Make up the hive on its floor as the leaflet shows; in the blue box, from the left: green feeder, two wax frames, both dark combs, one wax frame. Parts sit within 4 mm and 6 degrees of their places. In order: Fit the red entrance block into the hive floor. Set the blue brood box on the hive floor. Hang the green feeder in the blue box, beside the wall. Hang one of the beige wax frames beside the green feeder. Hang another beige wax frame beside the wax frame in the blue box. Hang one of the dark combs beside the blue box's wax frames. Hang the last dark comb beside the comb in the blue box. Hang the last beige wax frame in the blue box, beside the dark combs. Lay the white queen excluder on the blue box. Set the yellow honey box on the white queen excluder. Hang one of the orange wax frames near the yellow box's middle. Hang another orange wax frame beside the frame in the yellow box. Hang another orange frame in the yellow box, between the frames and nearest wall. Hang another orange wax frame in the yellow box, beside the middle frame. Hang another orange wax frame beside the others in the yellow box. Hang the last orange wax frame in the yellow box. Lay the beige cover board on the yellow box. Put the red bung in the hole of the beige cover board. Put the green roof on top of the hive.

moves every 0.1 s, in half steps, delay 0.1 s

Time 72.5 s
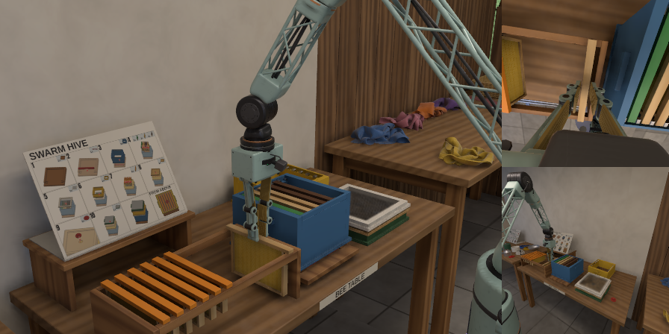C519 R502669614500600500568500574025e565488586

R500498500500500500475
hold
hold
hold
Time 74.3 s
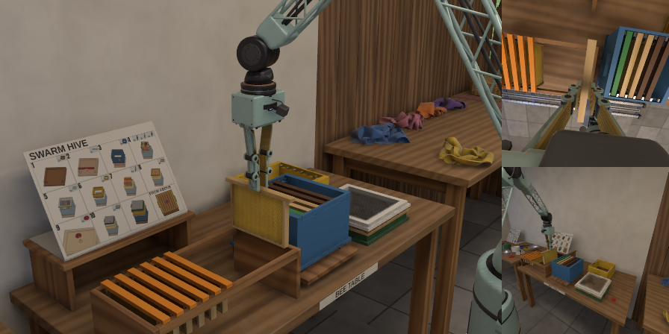C519 R503629615499600500567500574019e586472576

R542436574
R555456590
R561476600
R562482601
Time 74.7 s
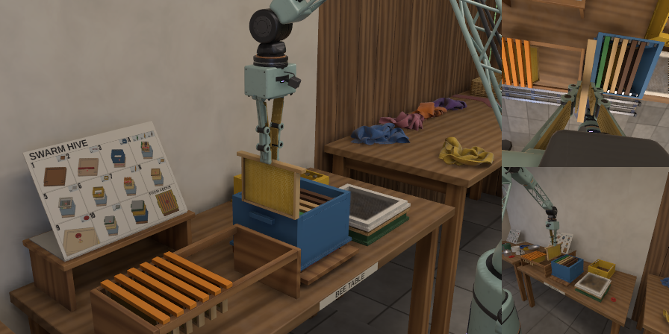C519 R512617630499600498567502574019e597468578

R561490600
R561494600
R562498601
R561500602
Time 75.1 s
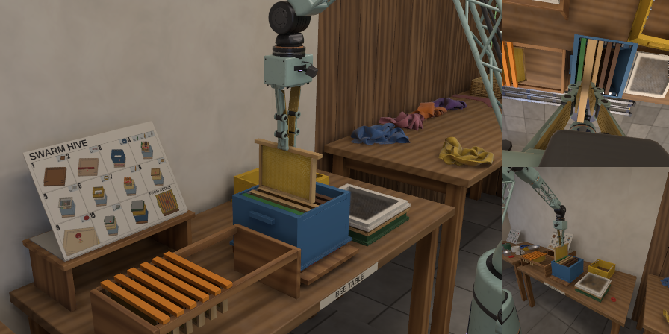C519 R525614650499600498567502574019e603468587

R561502602
R560504597
R555508585
R543510572
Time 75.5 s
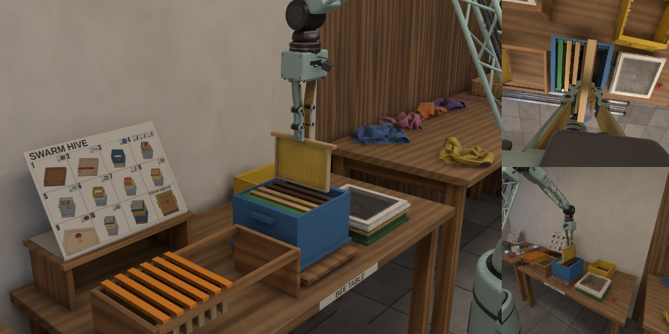C519 R537615670499600498567502574019e607470596

R529512552
R520510531
R510506515
hold
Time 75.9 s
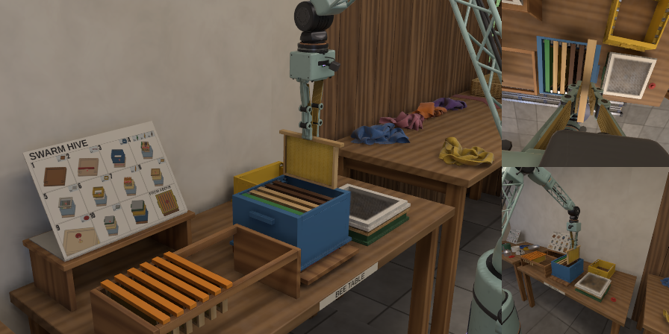C519 R543616679500600498568502574019e608471602

hold
hold
R496516498
R496536498
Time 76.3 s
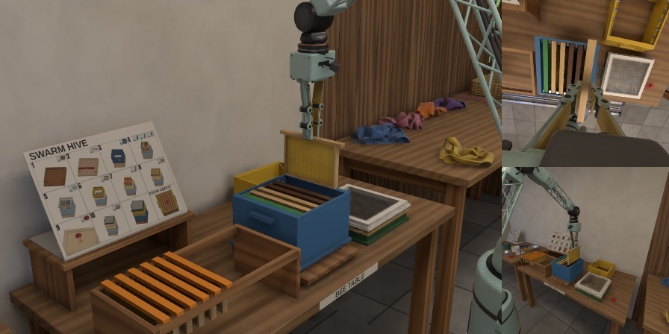C519 R543617680500600500567500574019e608471602

R496562498
R498580499
R497594501
R500600500502500501500
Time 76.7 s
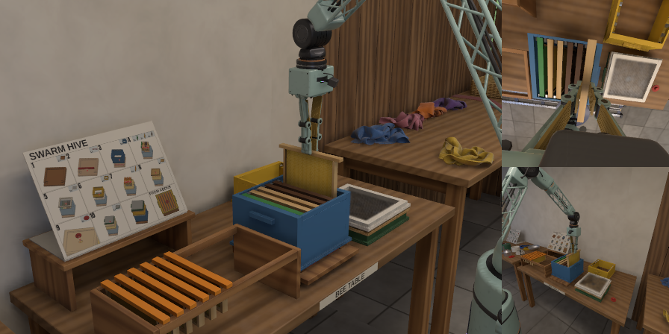C519 R543628679500600499567500574019e604475606

R500592500
R501582498
R500564500
R500548500
